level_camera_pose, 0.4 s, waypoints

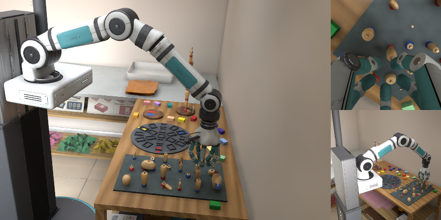R 189 675 1033, 0 100 0, 26 0 97, 33, tips 0 -24 147, 23 -7 146, 15 19 146, -15 19 146, -23 -7 146. Base. Camera 790, 3 41 91, 100 -6 0
R547669508500600500526500597033t500500500i500500500m500500500r500500500l500500500 B500500500

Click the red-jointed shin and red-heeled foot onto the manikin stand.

R544676509500600500526500597033i500501501l500500501
